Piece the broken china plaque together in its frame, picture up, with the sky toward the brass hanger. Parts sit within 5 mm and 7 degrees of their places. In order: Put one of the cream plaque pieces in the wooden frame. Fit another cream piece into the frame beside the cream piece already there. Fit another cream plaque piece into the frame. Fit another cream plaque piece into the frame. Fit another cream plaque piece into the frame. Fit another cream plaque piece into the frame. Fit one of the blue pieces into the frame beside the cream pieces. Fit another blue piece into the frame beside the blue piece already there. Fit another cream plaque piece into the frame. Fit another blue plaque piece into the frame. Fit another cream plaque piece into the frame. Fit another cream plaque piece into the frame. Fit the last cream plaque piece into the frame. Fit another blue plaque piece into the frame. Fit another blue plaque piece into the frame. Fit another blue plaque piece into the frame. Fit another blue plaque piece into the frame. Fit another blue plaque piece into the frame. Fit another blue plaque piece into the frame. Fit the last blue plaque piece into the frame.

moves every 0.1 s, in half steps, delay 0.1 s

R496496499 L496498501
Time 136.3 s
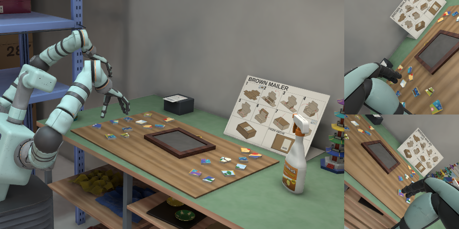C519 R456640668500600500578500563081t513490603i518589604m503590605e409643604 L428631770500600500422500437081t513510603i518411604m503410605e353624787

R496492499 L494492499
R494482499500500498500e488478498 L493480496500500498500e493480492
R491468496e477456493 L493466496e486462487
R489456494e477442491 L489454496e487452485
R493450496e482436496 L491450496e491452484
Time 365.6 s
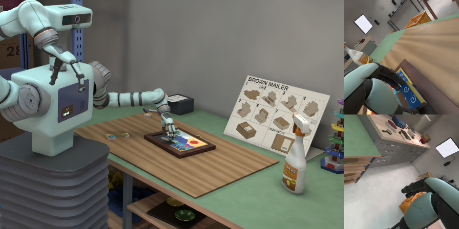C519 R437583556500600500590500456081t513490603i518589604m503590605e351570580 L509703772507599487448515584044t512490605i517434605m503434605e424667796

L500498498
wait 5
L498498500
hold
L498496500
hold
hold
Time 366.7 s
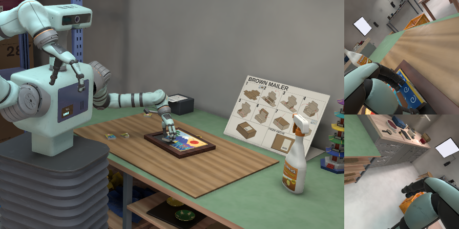C519 R437583556500600500590499456081t513490603i518589604m503590605e351570580 L509703772507599487449515584044t512490605i517434605m503434605e424667796

L502500500
L504502499
L504506499
L502508498
L500508500
L498508500
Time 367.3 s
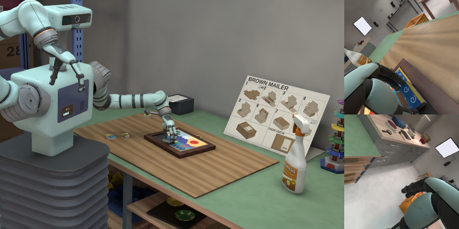C519 R437583556500600500590500456081t513490603i518589604m503590605e351570580 L510705772507599487449515584044t512490605i517434605m503434605e425668795

L498506500
L500502500
hold
L500498498t500491499i500505499m500502499
Lt500497500i500502500m500501500
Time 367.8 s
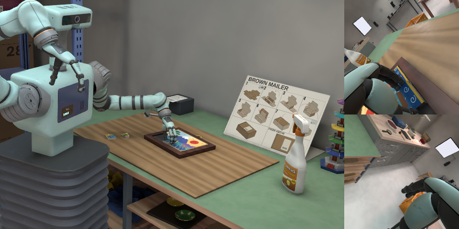C519 R437583556500600500590500456081t513490603i518589604m503590605e351570580 L509707772507599486449515584044t512490605i517434605m503434605e425669795

L500498500t500501500i500499500m500499500
Lt500501500i500499500m500499500
Lt500502500i500498500m500498500
Lt500502500i500498500m500497500
Lt500503500i500498500
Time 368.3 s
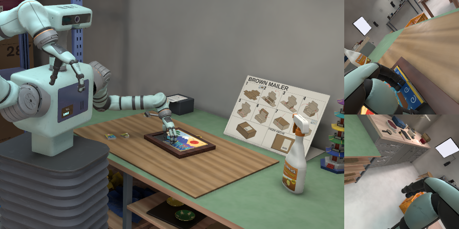C519 R437583556500600500590500456081t513490603i518589604m503590605e351570580 L510707772507599487449515584048t512492605i518431605m503432605e425669794

Lt500501500i500498500m500497500
Lt501500500
L500496498
L503496497
L503496497t500499500
hold
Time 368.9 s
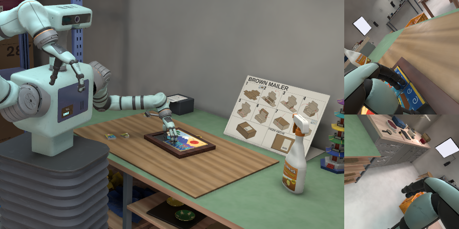C519 R437583556500600500590499456081t513490603i518589604m503590605e351570580 L510706771507599487449515584052t513493605i518429605m503429605e425669794

L500498498
hold
hold
L497498503
L496498507
L496496518
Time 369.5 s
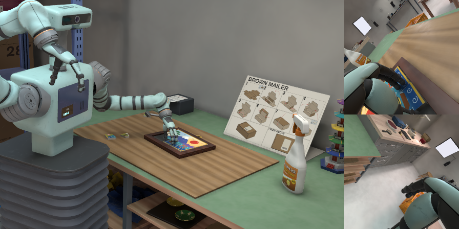C519 R437583556500600500590500456081t513490603i518589604m503590605e351570580 L510707771507599487449515584051t513493605i518429605m503429605e425669794

L497496526
L500498520
L504498511
L505498505
L503498503
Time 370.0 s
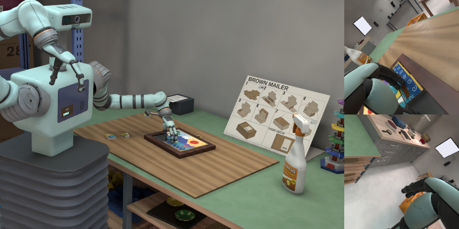C519 R437583556500600500590499456081t513490603i518589604m503590605e351570580 L510707776507599486449515584051t513493605i518429605m503429605e426668795

hold
L502496500
hold
hold
hold
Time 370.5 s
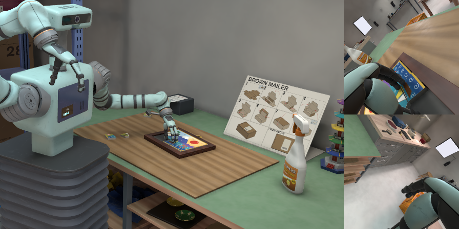C519 R437583556500600500590499456081t513490603i518589604m503590605e351570580 L511707776507599487449515584051t513493605i518429605m503429605e426668796

L497490497
L495484497
L496478499
L496476501500502500500t500497500i500502500m500503500
L487478503500510500500t500498500i500501500m500501500
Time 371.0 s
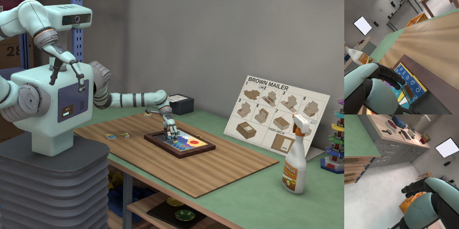C519 R437583556500600500590500456081t513490603i518589604m503590605e351570580 L510703776507599487449515584051t513493605i518429605m503429605e426666797

L480482508500516500500t500494500i500504500m500502500
L471486512502524502500t500497500m500503500
L462488514505530503500t500496500m500502500
L460490514510532502500t500499500m500502500
L458494514509532504500e495476513
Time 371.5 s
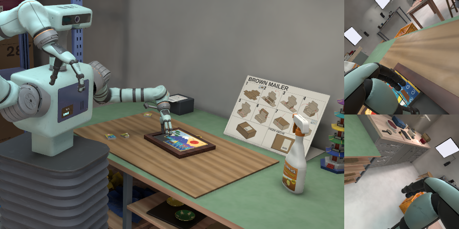C519 R437583556500600500590500456081t513490603i518589604m503590605e351570580 L504700779504599488465513593043t513488605i518433605m503432605e425661800

L458494514511534504500e496478511
L458494516512534502500
L458496516510534500500
L458498516508534500500
L456498515506534501500
